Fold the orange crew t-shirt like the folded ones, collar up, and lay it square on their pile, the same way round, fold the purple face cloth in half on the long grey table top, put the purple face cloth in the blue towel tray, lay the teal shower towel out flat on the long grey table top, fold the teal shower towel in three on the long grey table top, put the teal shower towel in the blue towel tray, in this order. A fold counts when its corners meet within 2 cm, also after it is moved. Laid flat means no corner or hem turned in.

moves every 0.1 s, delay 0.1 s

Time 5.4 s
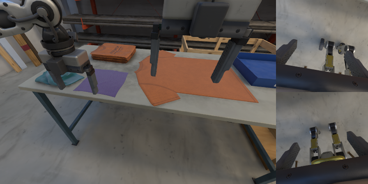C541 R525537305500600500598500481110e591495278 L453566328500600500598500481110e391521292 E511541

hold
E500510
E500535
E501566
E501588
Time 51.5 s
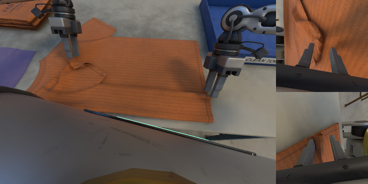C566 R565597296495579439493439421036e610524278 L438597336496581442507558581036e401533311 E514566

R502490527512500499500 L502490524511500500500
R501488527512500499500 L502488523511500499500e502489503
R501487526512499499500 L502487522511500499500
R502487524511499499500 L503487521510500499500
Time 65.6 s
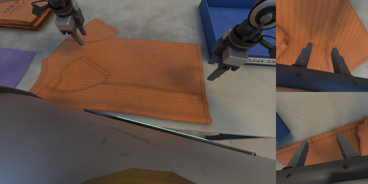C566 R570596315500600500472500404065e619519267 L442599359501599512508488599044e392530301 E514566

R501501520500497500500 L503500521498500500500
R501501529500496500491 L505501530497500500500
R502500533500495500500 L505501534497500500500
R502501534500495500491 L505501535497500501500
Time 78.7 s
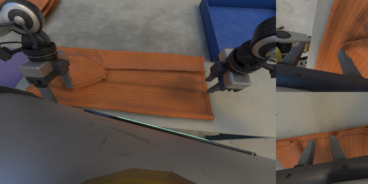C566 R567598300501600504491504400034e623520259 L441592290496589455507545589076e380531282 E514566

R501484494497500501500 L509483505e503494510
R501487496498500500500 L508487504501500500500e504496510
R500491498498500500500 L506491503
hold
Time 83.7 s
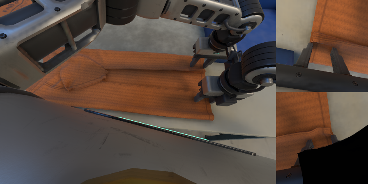C566 R561603289501600505600500492042e623523260 L564603327502599512400501508042e493533314 E514566

L500500499
hold
R500501500 L500501500
R500503500 L500503501
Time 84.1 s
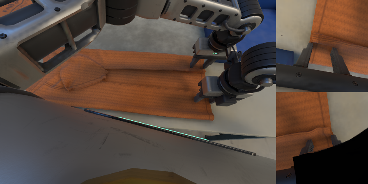C566 R561603289501600505600500492042e623523260 L564604326502599512400501508042e493533314 E514566

R500506500 L500506501
R500506500 L500506501
R500504500 L500504500
R500503500 L500503500
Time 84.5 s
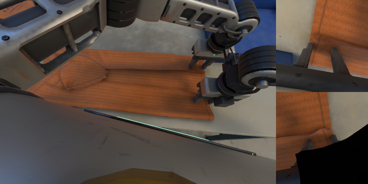C566 R561605289501600505600499492042e623524261 L564605327502599512400501508042e493535314 E514566

hold
hold
L500503501
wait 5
R500503500500500500490 L500503501500500500490
R500502500500500500490 L500503501500500500490
R500502500500500500490 L500503500500500500490
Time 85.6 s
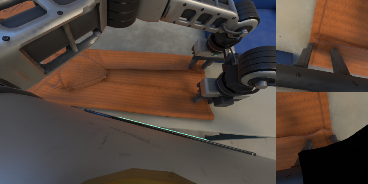C566 R561605289501600505600499492033e623524261 L564605327502599512400501508032e493535314 E514566

R500503500500500501490 L500503500500500501490
R500503500500500501490 L499504501500500501490
R500503500500500500490 L499504500500500500490
R501503500499500500493 L499503500500500500490
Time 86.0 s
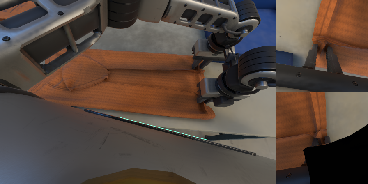C566 R561605289501600506600500492014e623524261 L564606327502599512400501508014e493535314 E514566

R501503500499500500493 L500504500500500500493
L500504500500500500494
R501502500
hold
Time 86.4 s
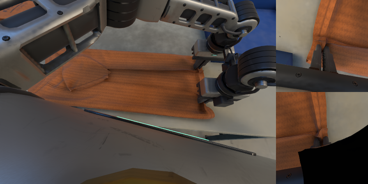C566 R561605289501600505600500492009e623524261 L564606327502599512400501509005e493535314 E514566

R501503500 L500503500
L500503500500500501490
R501503500
R501504500
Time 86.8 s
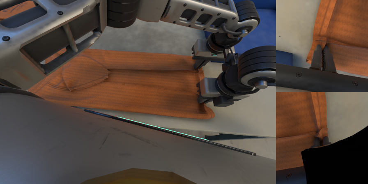C566 R561605289501600505600500492009e623524261 L564606327501599512400500509004e493535314 E514566

hold
R501503500
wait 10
L500504500
hold
L500503500
R501504500
hold
R501503500
hold
hold
hold
hold
hold
hold
hold
L500504500
R501504500
L500503500
R501503500
hold
hold
hold
hold
hold
hold
L500504500
hold
hold
L500503500
hold
hold
R501497499500501499500 L500497500499500499500
R501490499500501498500 L500490500499500498500
R501483500499500497500 L500482500500499497500
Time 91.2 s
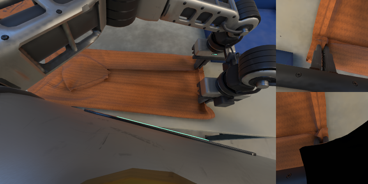C566 R561603288502600505600498491008e622523261 L564603327503599512400502509004e492533315 E514566

R501478500499500496500 L500477499499499496500
R502476500499500495500 L501475499499500495500
R502475500499500495500 L502475500499500495500
R502475499499500494500 L502475500499500494500
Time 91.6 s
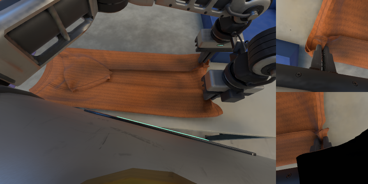C566 R561593288509600504599491491008e621517262 L564593326510599511401509508004e488528318 E514566

R502476499499500494500 L502476500499500494500
R502476500499500494500e493482504 L502476500499500494500
R503476500499500494500e493481503 L503476500499500494500
R503476500499500494500e493483503 L502476500499501494500
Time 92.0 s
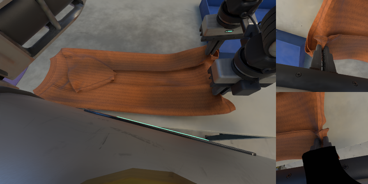C566 R562582288518598503598482492008e618509264 L565582326519598509402518508004e483523320 E514566

R503476500499501494500e493483502 L503475500499501494500
R503476500499501494500 L503475500499500494500
R503476500499500494500 L503477500499500494500
R502481500499500495500 L503482500499500495500
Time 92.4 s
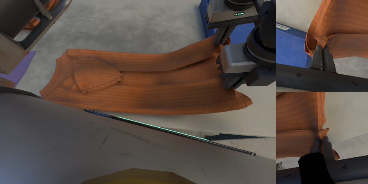C566 R564571288527596501596473491008e616503264 L566571326528596508404527508004e479519321 E514566

R502488500499500497500 L502488500499500497500
R501494500 L501494500
R501498500500500499500
R500500500
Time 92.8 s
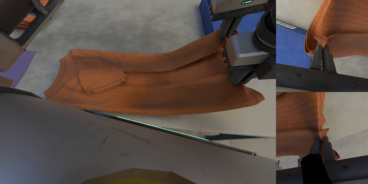C566 R564567288530596500595471492008e614501264 L567568326530595507405529508004e478518322 E514566

L500500500
hold
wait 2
R501493500500500499500 L501493500500500499500
R502486500 L502485500500500498500
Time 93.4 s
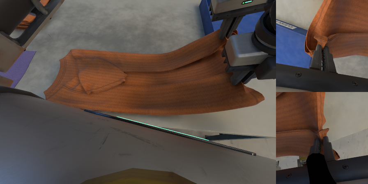C566 R564566288530595500595470492008e614500264 L567566326530595507405530508004e478518322 E514566

R503479500500500498500 L503479500500500497500
R504475501500500497500 L504476500500500497500
R503474501499500496500 L503474501500500497500
R503473500499500496500e495485494 L504473500499500496500
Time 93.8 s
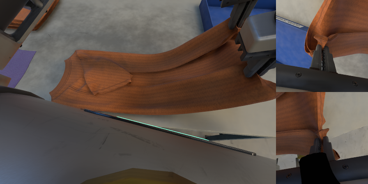C566 R566556288534594500594466492008e613496262 L568556326534594507406534508004e478513321 E514566

R503473500500500496500e495484492 L504473500499500496500
R504473500500500497500e494483491 L504473500500500497500
R504474501500500497500e493480489 L504473499500500497500
R503474500500500496500e491478487 L503473500500500497500
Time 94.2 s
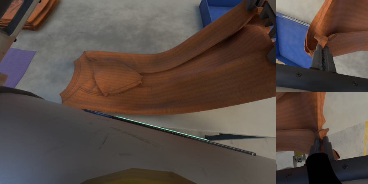C566 R567544289538592500592462492008e611488257 L570544326539592506408539507004e478509319 E514566

R503473500499500496500e490479486 L503474500499501496500
R503473501499500497500e490480486 L504474500499501496500
R504474501500500497500e490481486 L504473500500500497500
R504474500500500496500e491485489 L504473500500500497500
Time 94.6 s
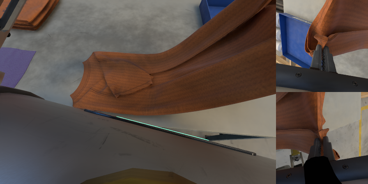C566 R569532289543590499590457492008e606479251 L572532326544590505410543508004e479504317 E514566

R503473500500500496500e493490493 L504473500500500496500
R503474500500500497500e494493495 L503474500499500496500
R503480500500500497500e494493495 L503480500
R502486500e494492495 L502487500500500498500
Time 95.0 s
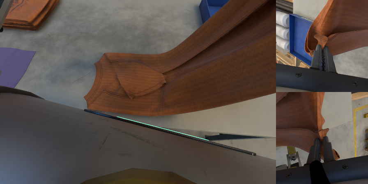C566 R570521289547588499588453492008e604475248 L573521326548588504412547507004e481500315 E514566

R501493500e496495497 L501493500
hold
hold
hold
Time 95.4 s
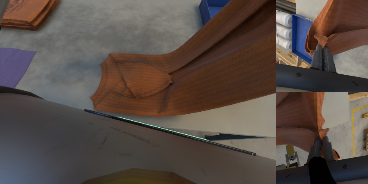C566 R570519289548588499588452492008e603474247 L573519326549587504413548507004e481499315 E514566

hold
hold
hold
hold
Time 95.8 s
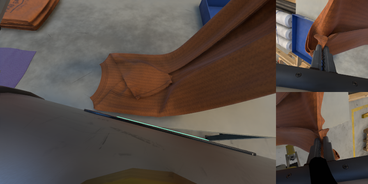C566 R570520289548588499588452492008e603474247 L573519326549587504413548507004e481499315 E514566

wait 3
R494504501499500503500 L494504501499500502500
R487509501498501508500 L486509501498501504500
R480513501498501511500 L480514502498502506500
R476515501498501513500 L477516502497502507500
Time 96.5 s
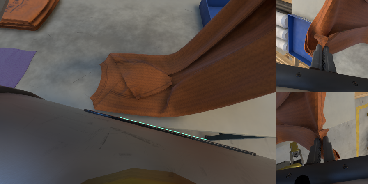C566 R565523289539592497592461493008e603475250 L568523327544590502410543508004e478501317 E514566

R475517501498501513500e501504507 L475517502497501508500
R475517502498501513500e500503507 L474516502498501508500
R474516502499501512500 L474516502499501508500
R475517502499501511500 L475517502499501507500
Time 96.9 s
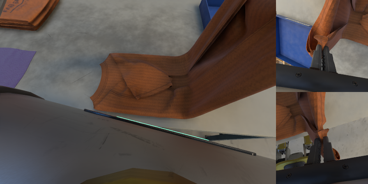C566 R554531290520598494598479492008e603477254 L557531328533594499406533508004e471503320 E514566

R477518502499500508500 L477518502499500505500
R478519502499500506500 L478519502499500504500
R479520501500500506500 L479520501499500503500
R480521501500500506500e495503510 L480521501499500503500
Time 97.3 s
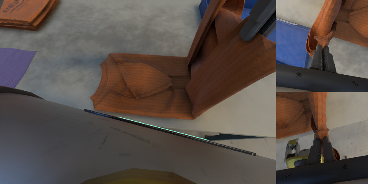C566 R544539290510599493599490492008e602479260 L547539328527596497404527508004e463507324 E514566

R481521502500500505500e493503511 L480522502499501503500
R481521502499500505500e493504514 L480521502500501503500
R480521502499500505500 L480521502500500503500
R480521501500500504500 L480521501500500503500
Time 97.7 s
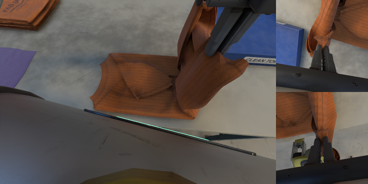C566 R535549291502600492600497492008e598481266 L538549329523597497403523508004e455512326 E514566

R480521501500500503500 L480520501
R480520502 L480519502
R480520502 L480520502
R480520502e479500515 L479520502
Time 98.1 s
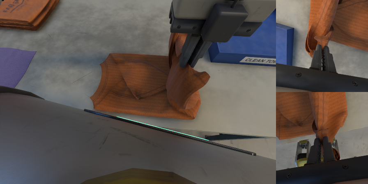C566 R526558292500600491600500492008e591483274 L529558330521598496403522508004e446517327 E514566

R479519501 L479520502
R479519502 L479519502
R479519502 L480519502
R479519502 L480519502
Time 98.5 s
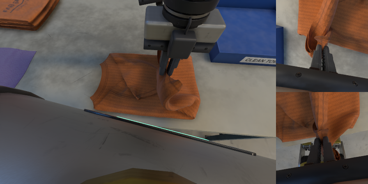C566 R517567293500600491600500492008e581484281 L520566331522598496403522508004e436522327 E514566

R480519502501500500500 L479519501
R480519502 L479519502
R479519501501500500500 L479519502
R479519501502500500500e473505509 L479519502501499501500
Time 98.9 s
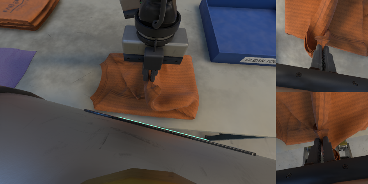C566 R507576293500600492600499492008e571488287 L510575332521598496403522508004e427526325 E514566

R479519502e473505508 L478519502
R478518502 L478519502501500500500
R478518502502500500500 L478518501
R478517502 L478517502
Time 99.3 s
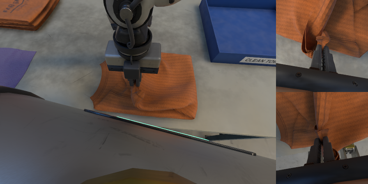C566 R498584294501600495600499492008e558491290 L501584332521598498403522508004e418530321 E514566

R477516501502500501500 L477516502
R477516502502500501500 L476516502
R476515502502500500500 L476515502
R476514502502500500500e480519506 L477514502
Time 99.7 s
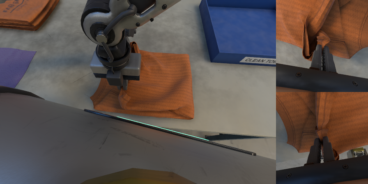C566 R487591295500600497600499492008e547496293 L490591333521598498403522508004e409534316 E514566

R481511502502500500500e487519506 L481511501
R487507501e492513504 L487507501
R493503500501500501500e496506502 L494503501
Re500502501 L498501500
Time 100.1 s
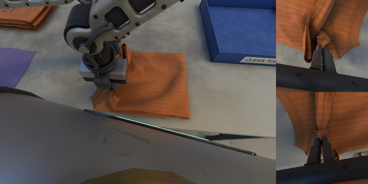C566 R481595295500600499600500491008e543502295 L484594334521598498403522508004e404534313 E514566

hold
hold
hold
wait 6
R500500501500500500540 L500500500501500502540
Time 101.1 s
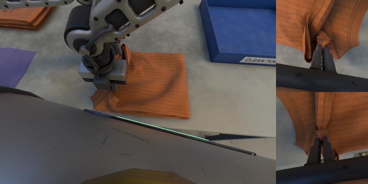C566 R481595295500600500600500492008e543502295 L484594334521598498403521508004e404534313 E514566

R500500501500500501540e505505503 L499501501501500504540
R499500500501500502540e508508504 L499501501501500506540
R499500500501500503537e508508504 L499501500501499508540
R499500500500500503500e506503502 L499501500501500508500
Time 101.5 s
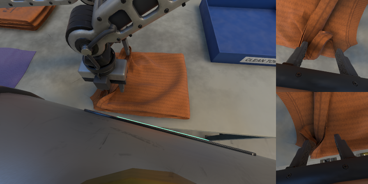C566 R481594296497600501600503492084e546505296 L484594334513599499401513508084e407534315 E514566

R499500500500500502500e504500501 L499501500501500507500
R499500500500500502500 L499501500501500506500
L499500500500500504500
L500500500500500502500
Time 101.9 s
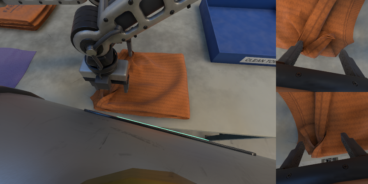C566 R480595296494600500599506492084e547505296 L483595334504600500400504508084e411533318 E514566

hold
hold
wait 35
R501501501500500501500 L500494501499500501500
L500488501499500502500
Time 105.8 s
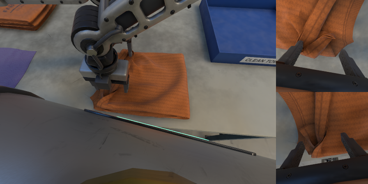C566 R481595296494600500599506492084e548505296 L483594334503600500400503508084e412533318 E514566

R501502501501500502500 L503488502500500503500
R500502501 L506492503500500503500
R500502501500500501500 L513496504500500503500
R500502501500500501500 L519499504500500503500e522496511
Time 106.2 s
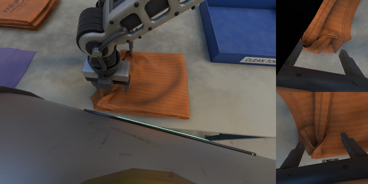C566 R481595296492600501599508492084e548506297 L485590335499600500400499508084e417531321 E514566

R500502502500500502500 L517501504500500503500e523496510
L512503503501500504500
R499501501500500501500 L505510502501500504500
R498502502500500502500 L500515502500500504500
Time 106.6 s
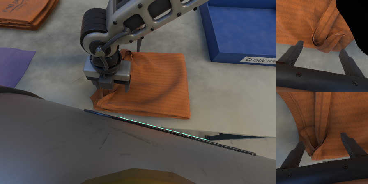C566 R481596297490599501599510492084e549506297 L492591336493600501401493508084e425530324 E514566

R496501502500500503500 L496512502500500504500
R493500501500500503500 L492504501
R489500500500500503500 L485500501500500502500
R487500501501500503500 L480500502500500502500
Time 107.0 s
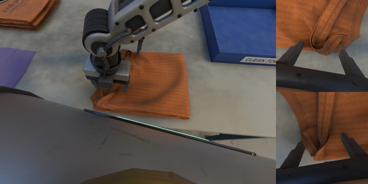C566 R478596298486599501599514492084e549507297 L489595337488599500401488508084e424531324 E514566

R486499501501500503500 L477500502501500502500
R485499501500500504500 L477500502501500502500
R486499501500500504500 L479500501500500502500
R487499501500500504500 L481500502500500502500
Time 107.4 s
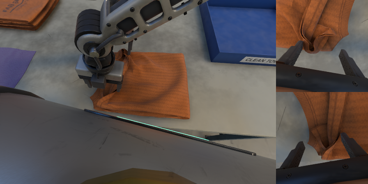C566 R472596298480598502598520492084e547509298 L479595338485599501401485508084e417530321 E514566

R486499501500500504500 L481500502500500502500
R486499501501500504500 L481500501
R486499501501500504500 L482500501500500501500
R486499501500500504500e498509502 L482500502500500502500
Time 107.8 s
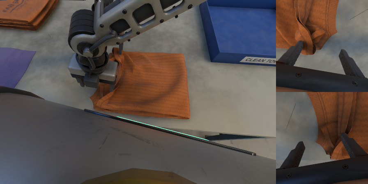C566 R466595299475597503596525492084e544511298 L471595338483599501402483508084e411530318 E514566

R486499501500500504500e497510502 L482501502500500502500
R486499502501500504500e498511502 L482501502500500502500
R488499501501500503500e497508501 L486500501
R493499501500500502500 L491500500
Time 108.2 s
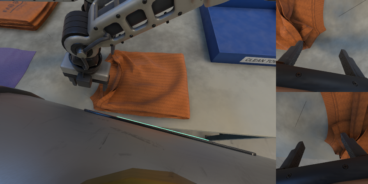C566 R460595299469595503595531492084e543515298 L463595339481598501402481508084e406530315 E514566

L495500500
R499500500
hold
hold
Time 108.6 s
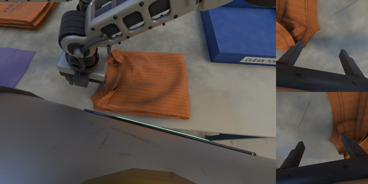C566 R458595299468595503594532492084e543516298 L461595339480598501402480508084e405530314 E514566

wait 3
R509494498499502498480 L503494498
R518488495498504495500 L505487496500500498500
R526484495498506492500 L508483493500500497500
R530485495497507491500 L509484492501500497500
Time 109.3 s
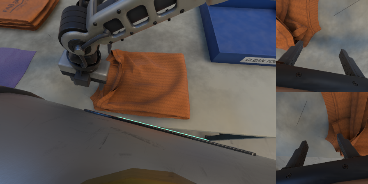C566 R464591298473596502595527488064e546511298 L463591338482598501402482508084e405528314 E514566

R533490497497510493500 L509491491
R534494498497513495500 L509497490500500499500
R535497500497515496500 L510500490
R535498502497515496500 L510501490499500499500
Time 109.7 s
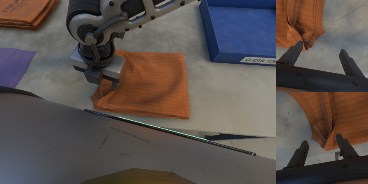C566 R478587297483598502594517470064e556505297 L467588334485599502402485508084e406528315 E514566

R536498503497515496500e523488495 L510501489e505497504
R536498504497515496500 L510501489
R536498505497515496500 L510501489
R536499506497515496500 L509502489500500499500
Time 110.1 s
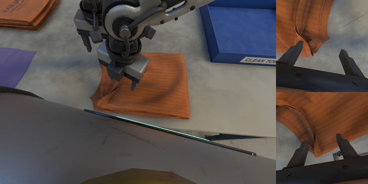C566 R495587298489599501585510448064e567501295 L471588329485599501401485508084e409527317 E514566

R535499507497515496500 L509501490
R534499508497515496500 L509501490
R533499509498515496500 L508501489
R532499509498515496500e519494491 L507502490500500499500
